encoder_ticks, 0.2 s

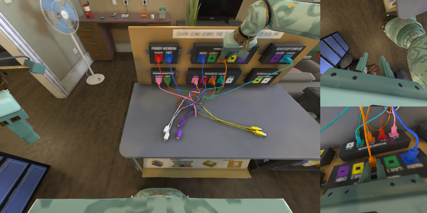R joints 117 42 -110 75 -112 76 -166, 667 -308 212, 47 -1 -88, 1 100 0, 16. L joints 144 75 -113 140 -110 134 -21, 268 317 234, -16 12 -98, -58 -81 0, 34. Torso joints 309. Base. Head 0 51. Camera 148 0 479, 63 0 -78, 0 -100 0
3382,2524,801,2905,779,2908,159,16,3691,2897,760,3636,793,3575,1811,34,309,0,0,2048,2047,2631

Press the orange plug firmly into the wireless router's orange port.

3382,2521,798,2904,770,2904,170,0,3688,2894,759,3632,792,3572,1810,34,309,0,0,2048,2049,2630
